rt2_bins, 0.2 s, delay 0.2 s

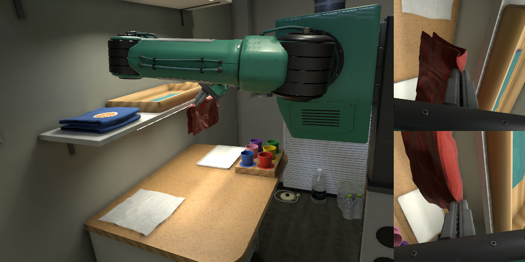R 508 -223 405, 70 3 -71, 71 3 70, 2. L 503 -36 405, 70 4 -71, 71 3 70, 2. Base. Camera -31 801 601, 52 -80 -30, -85 -52 -10

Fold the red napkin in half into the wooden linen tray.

0 128 128 142 128 128 128 255 128 128 142 128 128 128 255 128 128 128
